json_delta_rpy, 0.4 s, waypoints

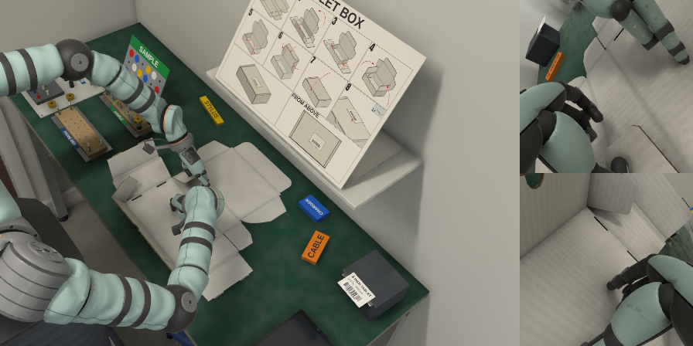R 449 -23 12, 0 1 -100, 8 100 1, 55, tips 11 -7 104, 12 83 105, 5 37 61. L 549 48 26, 13 2 -99, -12 99 0, 28, tips 13 -11 91, 13 -67 91, 5 -36 62. Base. Camera 11 -763 1216, 45 47 -76, 77 -63 6

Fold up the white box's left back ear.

{"right": {"position": {"x": -0.6, "y": -1.2, "z": -12.5}, "rotation": {"roll": -0.7, "pitch": 0.3, "yaw": -0.1}, "grip": 0.65, "thumb": {"thumb_x": 1.2, "thumb_y": 1.8, "thumb_z": 0.9}, "index": {"index_x": 0.3, "index_y": 0.7, "index_z": -0.2}, "middle": {"middle_x": 0.0, "middle_y": 0.1, "middle_z": -0.5}}, "left": {"position": {"x": -1.9, "y": 20.9, "z": 34.8}, "rotation": {"roll": -0.9, "pitch": 3.1, "yaw": -1.7}, "thumb": {"thumb_x": 0.8, "thumb_y": 0.0, "thumb_z": -0.7}, "index": {"index_x": 0.1, "index_y": -0.6, "index_z": 0.1}, "middle": {"middle_x": 0.0, "middle_y": -0.1, "middle_z": -0.4}}, "base": {"forward": -0.1, "left": 0.0, "turn_left": 0.0}}
